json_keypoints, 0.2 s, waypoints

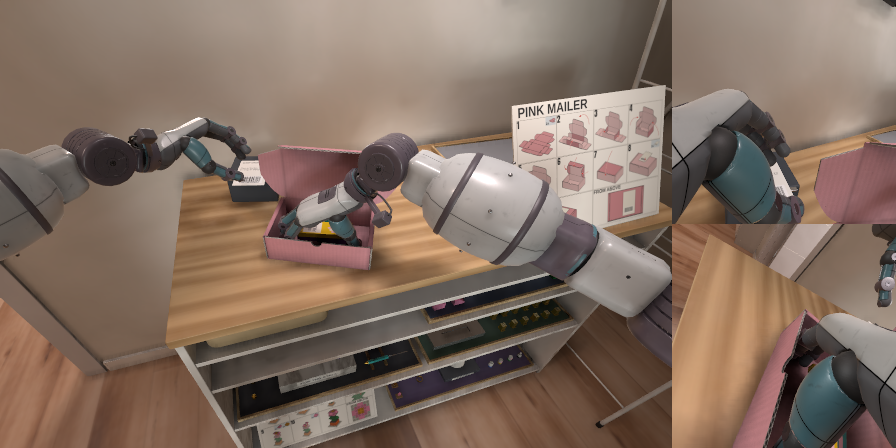R 716 71 18, 10 1 -99, 9 100 2, 119, tips 22 -18 150, 30 134 151, 6 135 152. L 838 263 148, 26 -69 -67, -95 -7 -31, 50, tips 21 -23 153, 30 -94 154, 6 -93 155. Base. Head 4 41. Camera 225 5 512, 75 5 -65, 7 -100 0
{"right": {"points": [704.0, 69.8, 137.3, 710.1, 1.3, 16.8, 722.4, 139.8, 19.0], "thumb": [21.5, -17.5, 149.5], "index": [29.8, 133.5, 151.2], "middle": [6.0, 134.8, 152.2]}, "left": {"points": [806.2, 345.7, 228.6, 804.5, 260.3, 137.3, 871.3, 265.0, 158.8], "thumb": [21.2, -22.6, 152.9], "index": [29.7, -93.7, 154.2], "middle": [5.7, -93.1, 154.5]}, "base": [0.0, 0.0, 0.000], "head": [0.071, 0.715]}

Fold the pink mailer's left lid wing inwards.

{"right": {"points": [706.3, 73.9, 120.9, 710.7, 0.6, 4.0, 721.8, 136.8, -1.1], "thumb": [21.8, -16.3, 150.3], "index": [29.9, 133.6, 151.6], "middle": [6.9, 126.6, 155.5]}, "left": {"points": [825.5, 355.0, 217.8, 823.8, 259.9, 136.5, 891.7, 280.4, 142.3], "thumb": [21.1, -22.8, 152.8], "index": [29.7, -93.8, 154.3], "middle": [5.7, -93.0, 154.5]}, "base": [0.3, 0.1, 0.000], "head": [0.087, 0.715]}
